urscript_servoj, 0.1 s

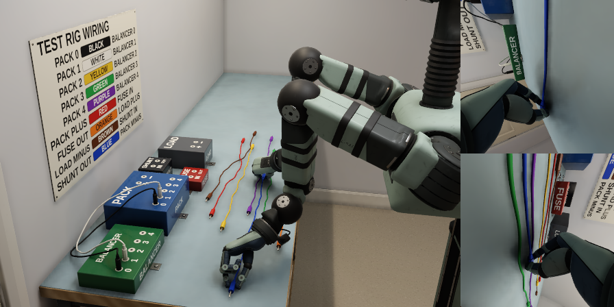R joints 118 -9 14 122 61 29 16, 456 -298 12, 1 -71 -70, 100 0 1, 2, tips 13 30 105, 13 51 107, 5 37 63, -9 34 56. L joints 116 -13 25 119 72 21 19, 453 236 11, 1 71 -71, -100 0 -1, 2, tips 12 -30 105, 13 -52 106, 5 -37 63, -8 -34 55. Torso joints 685. Base. Camera 306 1051 678, 17 -90 -40, -98 -19 1
servoj([2.0577, -0.1630, 0.2397, 2.1318, 1.0721, 0.5022, 0.2811]) # right
rq_move(249) # right
set_thumb([0.013, 0.030, 0.105]) # right
set_index([0.013, 0.051, 0.107]) # right
set_middle([0.005, 0.037, 0.063]) # right
set_ring([-0.009, 0.034, 0.056]) # right
servoj([2.0240, -0.2215, 0.4448, 2.0745, 1.2504, 0.3668, 0.3386]) # left
rq_move(249) # left
set_thumb([0.012, -0.030, 0.105]) # left
set_index([0.013, -0.052, 0.106]) # left
set_middle([0.005, -0.037, 0.063]) # left
set_ring([-0.008, -0.034, 0.055]) # left
set_torso([0.685])
set_base([0.000, 0.000, 0.0000])

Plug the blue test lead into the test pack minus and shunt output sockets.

servoj([2.0522, -0.1570, 0.2369, 2.1288, 1.0602, 0.5010, 0.2694]) # right
rq_move(255) # right
set_thumb([0.014, 0.040, 0.102]) # right
set_index([0.015, 0.038, 0.103]) # right
set_middle([0.005, 0.037, 0.061]) # right
set_ring([-0.009, 0.034, 0.054]) # right
servoj([2.0212, -0.2173, 0.4426, 2.0726, 1.2429, 0.3661, 0.3315]) # left
rq_move(255) # left
set_thumb([0.013, -0.034, 0.105]) # left
set_index([0.014, -0.047, 0.105]) # left
set_middle([0.005, -0.036, 0.062]) # left
set_base([0.000, 0.000, 0.0001])
